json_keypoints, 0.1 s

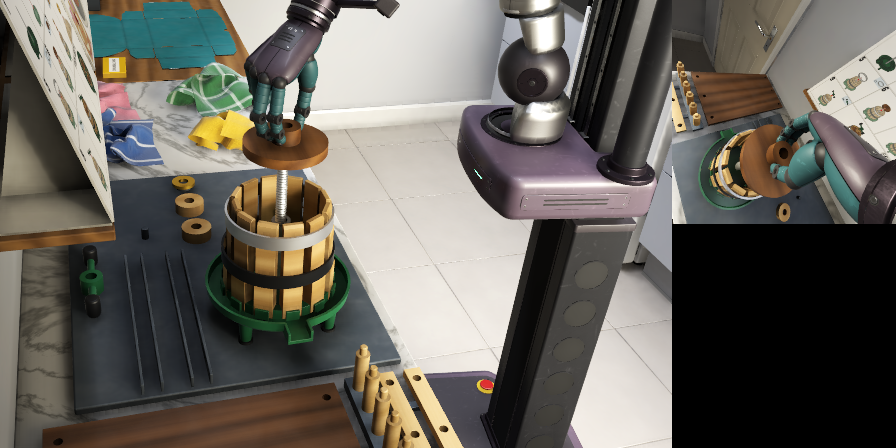R 492 225 314, -1 -1 -100, 71 71 -1, 30, tips 15 23 124, 23 68 125, 7 68 125, -10 40 61, -20 39 55. Base. Camera 597 1187 791, -16 -83 -54, -99 14 7
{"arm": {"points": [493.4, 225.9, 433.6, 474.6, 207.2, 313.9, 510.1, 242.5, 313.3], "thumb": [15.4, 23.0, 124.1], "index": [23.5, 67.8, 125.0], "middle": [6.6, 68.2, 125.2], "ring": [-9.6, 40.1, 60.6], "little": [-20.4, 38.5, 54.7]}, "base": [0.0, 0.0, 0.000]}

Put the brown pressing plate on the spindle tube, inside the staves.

{"arm": {"points": [496.4, 233.9, 433.7, 483.5, 221.2, 313.8, 508.6, 246.0, 313.7], "thumb": [17.4, 50.2, 115.4], "index": [21.6, 53.9, 121.0], "middle": [6.0, 53.2, 119.1], "ring": [-9.8, 40.4, 61.1], "little": [-19.9, 38.4, 54.6]}, "base": [-0.1, 0.2, 0.000]}
